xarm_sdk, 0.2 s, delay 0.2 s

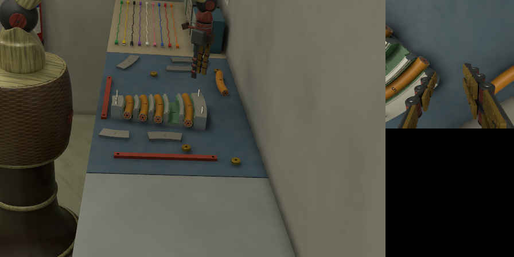R 664 196 125, -2 -1 -100, 46 89 -2, 47. Base. Camera 641 -1599 935, 1 86 -51, 99 4 10
arm.set_servo_cartesian([663.8, 196.4, 125.2, -178.8, -0.7, 152.5])
arm.set_gripper_position(300)
base.move(0.0, 0.0, 0.0)

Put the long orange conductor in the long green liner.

arm.set_servo_cartesian([719.4, 277.5, 124.1, -179.5, -0.1, 120.3])
